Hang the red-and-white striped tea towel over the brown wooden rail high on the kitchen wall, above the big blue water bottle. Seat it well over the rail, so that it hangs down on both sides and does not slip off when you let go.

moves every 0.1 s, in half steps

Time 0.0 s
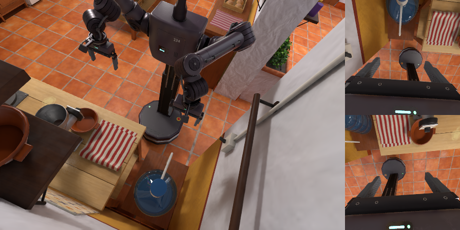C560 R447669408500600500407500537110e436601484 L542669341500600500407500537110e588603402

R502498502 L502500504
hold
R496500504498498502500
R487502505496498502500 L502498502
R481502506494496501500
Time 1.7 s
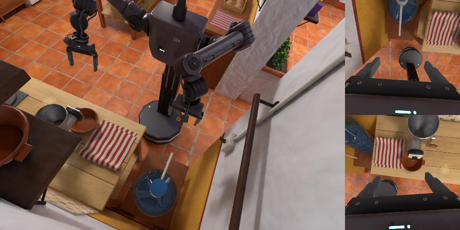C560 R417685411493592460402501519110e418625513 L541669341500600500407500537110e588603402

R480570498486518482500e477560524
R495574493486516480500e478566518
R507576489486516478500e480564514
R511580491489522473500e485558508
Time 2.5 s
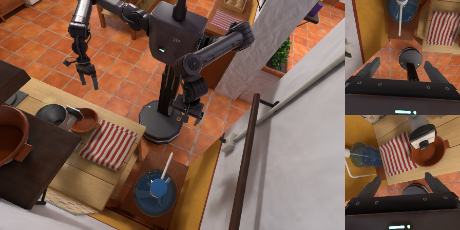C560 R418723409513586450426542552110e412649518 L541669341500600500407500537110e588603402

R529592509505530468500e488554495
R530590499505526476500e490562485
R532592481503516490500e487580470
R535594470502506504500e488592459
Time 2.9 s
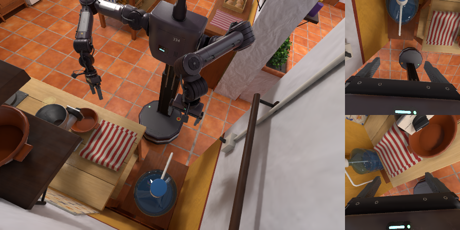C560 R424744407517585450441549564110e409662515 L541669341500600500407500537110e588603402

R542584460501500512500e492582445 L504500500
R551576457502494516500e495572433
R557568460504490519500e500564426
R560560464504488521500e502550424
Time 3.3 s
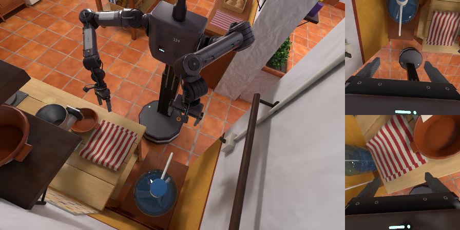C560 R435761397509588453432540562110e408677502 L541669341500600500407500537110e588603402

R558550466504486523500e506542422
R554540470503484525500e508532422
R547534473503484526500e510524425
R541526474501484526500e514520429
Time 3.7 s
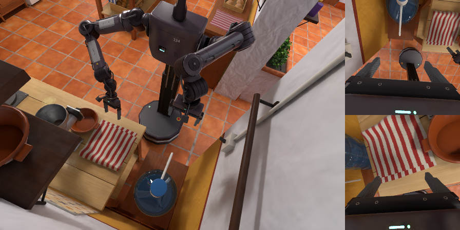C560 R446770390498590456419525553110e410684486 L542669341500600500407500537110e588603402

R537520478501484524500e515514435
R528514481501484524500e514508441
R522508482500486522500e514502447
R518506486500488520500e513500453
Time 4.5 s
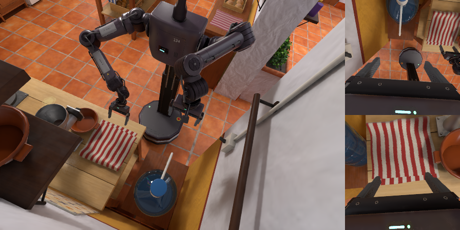C560 R453773383481587454408501538110e414686467 L542669341500600500407500537110e588603402

hold
hold
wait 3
R502496504
hold
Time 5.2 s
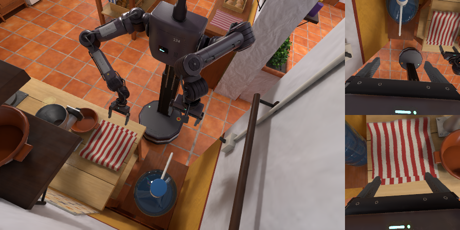C560 R453773383481587454408500538110e414685467 L542669341500600500407500537110e588603402

hold
R495534489500500500486
R491568475500500500471
R489580471
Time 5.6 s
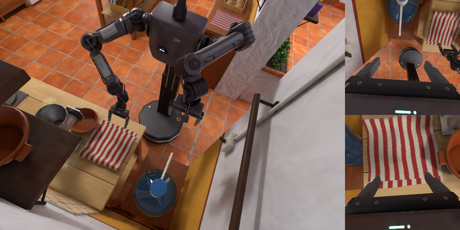C560 R452783380481587454408500538103e416688465 L542669341500600500407500537110e588603402

R487578470500500502462e530528465
R489572475e530524465
R492560479
R495544489
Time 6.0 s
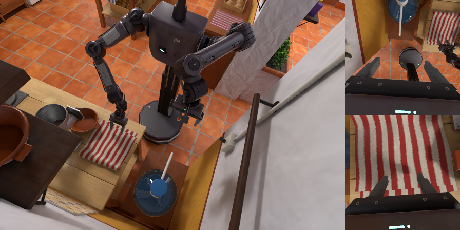C560 R449798374480587454408499538072e422694459 L542669341500600500407500537110e588603402

R498528496
R500524500
R498522498
R500512498
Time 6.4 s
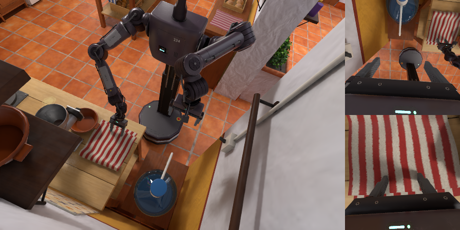C560 R449803373480586454408500538072e425697457 L542669341500600500407500537110e588603402

hold
hold
R502504504500498500490
hold
hold
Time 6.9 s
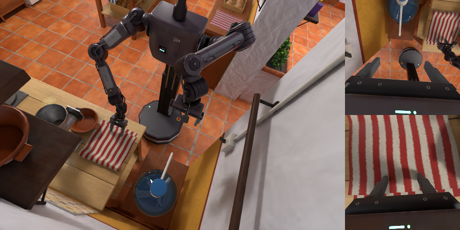C560 R449803373481586453407500538070e425697458 L542669341500600500407500537110e588603402

hold
R500504504502500500497
hold
hold
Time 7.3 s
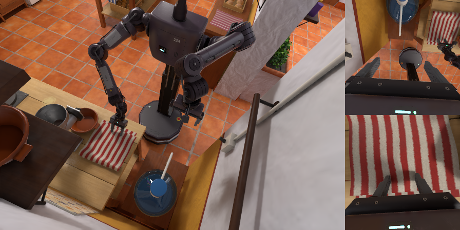C560 R449803373481586454407499538060e425697457 L542669341500600500407500537110e588603402

R500504504500500500490
hold
R500504504502500500497
hold
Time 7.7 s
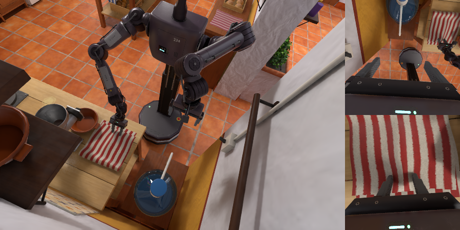C560 R449803373481586454407499538048e425697457 L542669341500600500407500537110e588603402

hold
R500504504500500500490
hold
hold
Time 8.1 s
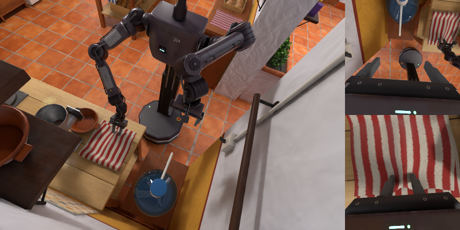C560 R449803373481586453407500538039e425697457 L542669341500600500407500537110e588603402

R500504504502500500490
hold
R500506504500500500497
hold
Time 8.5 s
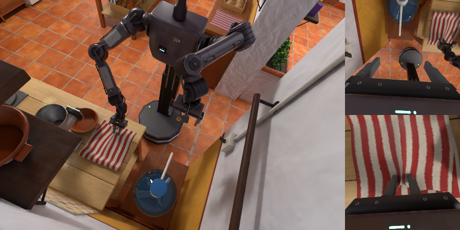C560 R449803373481586453407500538027e425697457 L542669341500600500407500537110e588603402

R499506506500500500490
R499506506502500500490
R499506506502500498491
R499506506502500498491
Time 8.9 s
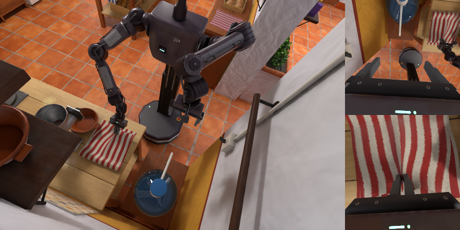C560 R449803373481586453407500538008e425697457 L542669341500600500407500537110e588603402

hold
R501506506502500500495
hold
hold
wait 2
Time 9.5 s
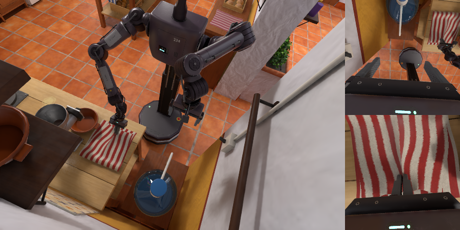C560 R449803373481586454407500538003e425697457 L542669341500600500407500537110e588603402

R508460503500494500500e486480502 L504500504493504507500
R514416500498490500500e469460511 L505502507486508515500e568502507
R515392494494488499500e466452514 L507500509482508516500
R518390498496486500500e470454515 L509496511482508516500
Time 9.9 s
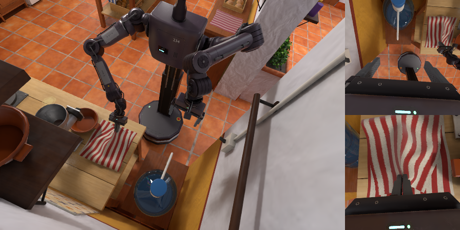C560 R451789372484586451405501532003e419690460 L542670341492599492409496541110e601604404

R516390498496488502500e476460514 L505496511482510516500
R513394495496488502500e481460510 L501500506482510516500
R513394493496488500500e483460508 L502502504484508516500e565536497
R515394492496486500500e485460506 L501498506484508518500e565546493
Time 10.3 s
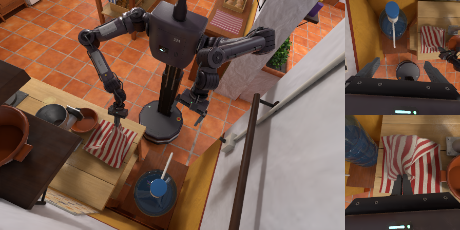C560 R454765371489584447403501523003e414681464 L543669343479596480413491548110e616609405

R515394494496486500500e487462505 L505498509484510516500e561550494
R514392498496488500500e490462503 L507498509482510516500e557552496
R516392498496488500500e492462501 L505498511482508516500e553554498
R517394496496486502500e494462497 L503498510484508516500e548550503
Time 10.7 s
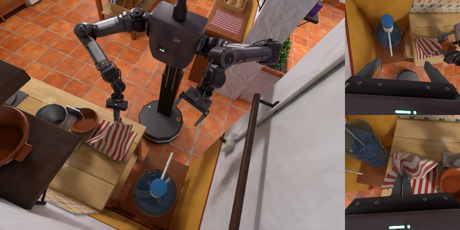C560 R457742370494582443401502513003e411672466 L544669344465589470418487556110e630621405

R515394496494484501500e496462498 L503498508484510516500e544552505
R515394496494484499500 L503496508484510516500e542558504
R515394496496486500500 L503496508484508516500
R515394496496486500500 L503496508482508516500
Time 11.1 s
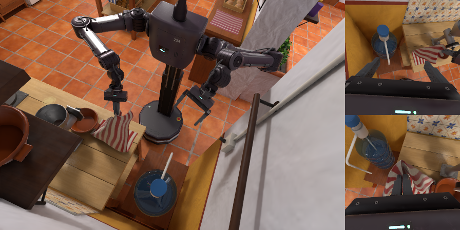C560 R460719368501580440400502502003e410664466 L545669345452580462424484563110e640633407

R516394498494484499500 L503496510482508516500
R516394498494484499500 L505496511484510516500
R516394498494484499500e505458492 L503496510484510516500
R519396496496484500500 L503496510482508516500
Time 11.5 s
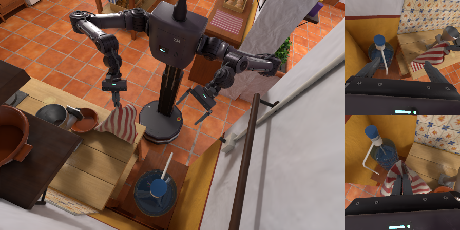C560 R464695367509577437401502489003e411656465 L545668347440568457430484570110e648645412

R523400494496484502500e512450485 L503496510482508516500
R529404491494484501500e516442486 L503496510484510516500
R537410490494488499500e519434488 L505496511484510516500
R545416489496492500500e528426483 L505494511482508516500
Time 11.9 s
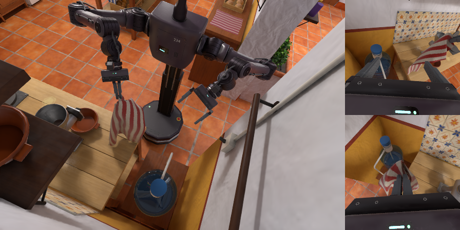C560 R470675365515575436402502479003e414643463 L546667348430554453437485576110e653658418

R554420486498492500500e537424478 L505494513482508516500
R558424484498492500500e541432474 L505496513484510516500
R560428482496494500500e545442471 L505496513484510516500
R560430480496494500500e549440475 L503494512482510516500e508542537
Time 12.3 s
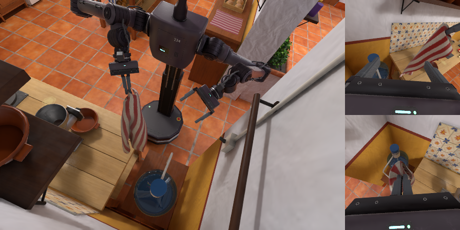C560 R483658361519574435404501473003e422628458 L547667350421538452445488582110e656671426

R560428482496492500500e553444476 L503494512482508516500
R560426484496492500500e555454474 L504494515484508516500
R562428485496494500500e558460470 L504494515484510516500
R560430482496494500500e561462472 L505494513482510516500
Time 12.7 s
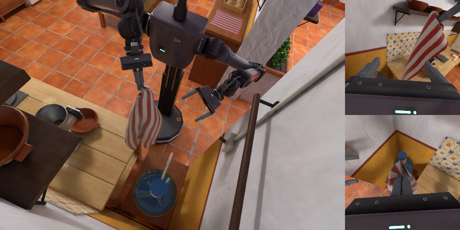C560 R497642356522573435405500468003e434617452 L549666352414522454452492587110e656680435

R558432482496492500500 L505494513482508516500
R558434484498492500500e566460485 L504494515484508516500
R554438486498494500500e569456495 L504494515484510516500
R547442489496494500500e565466495 L504494515484508516500
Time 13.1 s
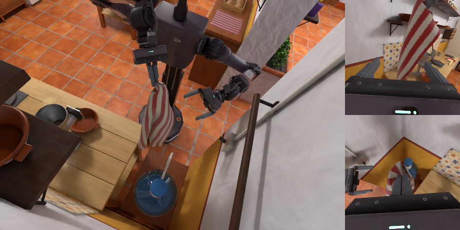C560 R510628351525572436407500464003e449607449 L550665354409505458458498591110e655687442

R541448490e559478490 L503496510489504509500
R537454490498498498500e560482488 L497496506496502504500
R533458491498498500500 L498498504
R527464493498496500500
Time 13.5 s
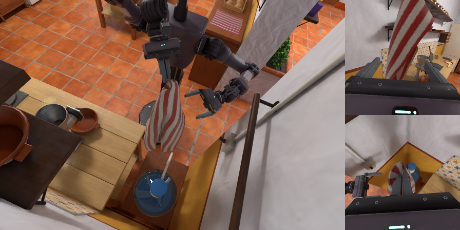C560 R519618348527571435408500461003e462603448 L550665355408499460460500592110e655689444

R516478498
hold
R497496506
hold
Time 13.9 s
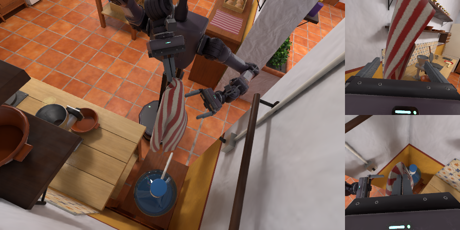C560 R522615347528571435408500460003e465602448 L551665355408499460460500592110e655689444

hold
hold
R499500506 L500498504
R497500506 L497498506
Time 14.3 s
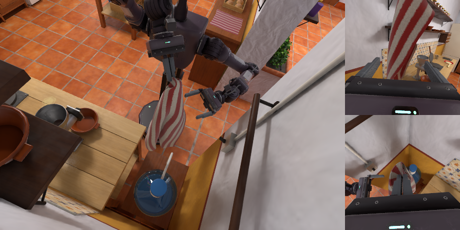C560 R522615348528571435408500460003e465602448 L550665355408499460460500592110e655689444

L497498508
hold
hold
hold
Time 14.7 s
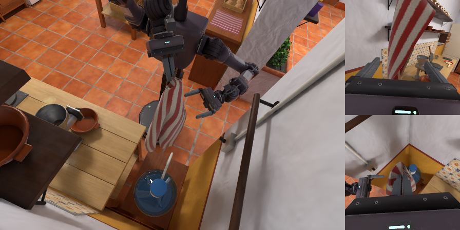C560 R521615348528571435408500460003e465602448 L550664355408499460460500592110e655689444

hold
hold
hold
hold
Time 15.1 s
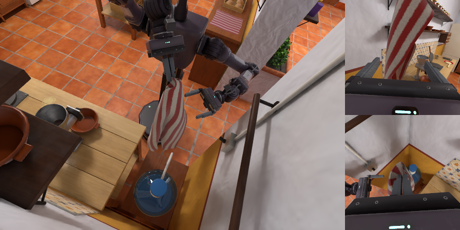C560 R521615348528571435408500460003e465602448 L550665355408499460460500592110e655689444

hold
hold
hold
hold
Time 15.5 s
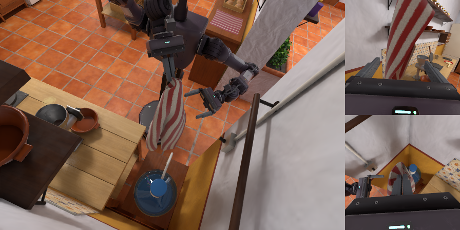C560 R521615348528571435408500460003e465602448 L550665355408499460460500592110e655689444

hold
hold
hold
hold
